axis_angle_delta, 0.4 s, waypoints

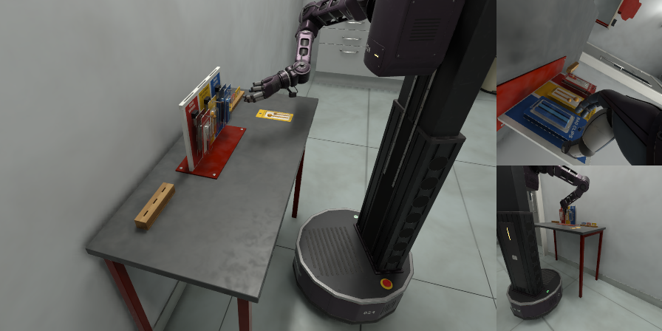R 458 -183 948, 89 -35 -28, 36 93 1, 50, tips 13 8 105, 20 70 105, 5 70 105, -8 34 54, -18 34 48. Base. Camera 534 864 1459, -5 -78 -62, -100 7 -1

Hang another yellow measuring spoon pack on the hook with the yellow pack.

position: -4.1 -4.4 1.4; rotation: 0.35 0.94 0.00 29.6; gripper: 5.0; thumb: 0.0 0.0 0.0; index: 0.0 0.0 0.0; middle: 0.0 0.0 0.0; ring: 0.0 0.0 0.1; little: 0.0 0.0 0.1
base: 0.0 0.0 0.0
